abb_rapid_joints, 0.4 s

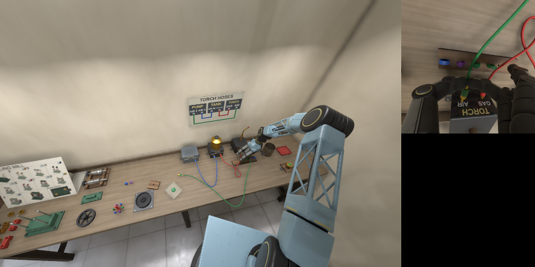R joints 17 64 21 85 -15 35 -120, 803 6 860, -1 19 -98, -57 81 16, 0, tips 0 -14 159, 30 95 176, 0 8 161, -30 94 176. Torso joints 660. Base. Head 15 45. Camera 19 225 1814, 68 19 -71, 27 -96 0
MoveAbsJ [17.4,64.2,21.0,85.5,-14.7,34.7,-119.9], vmax, fine, tool0;
g_MoveTo 0.0;
Set_thumb [0.0,-13.7,159.2];
Set_index [30.3,94.6,175.9];
Set_middle [0.0,8.2,160.7];
Set_ring [-30.3,94.4,176.0];
Set_torso [660.2];
Set_base [0.0,0.0,0.0];
Set_head [15.4,44.9];

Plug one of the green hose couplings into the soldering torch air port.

MoveAbsJ [17.8,66.6,22.0,82.3,-14.7,38.9,-121.9], vmax, fine, tool0;
Set_thumb [0.0,-6.9,155.3];
Set_index [30.3,94.7,175.9];
Set_middle [0.0,-1.9,155.3];
Set_ring [-30.3,94.5,175.9];
